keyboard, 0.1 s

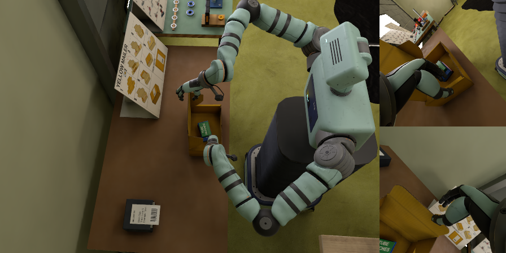R -50 1057 618, -15 99 1, -99 -15 1, 32, tips 12 17 104, 18 62 105, 4 62 106. L 50 1268 493, 0 100 0, 9 0 -100, 28, tips 13 -19 104, 18 -59 106, 3 -60 105. Base. Camera 2183, -4 90 43, 100 4 0

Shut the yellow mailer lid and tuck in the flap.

R> d2 f13 x1 L> f14 x1
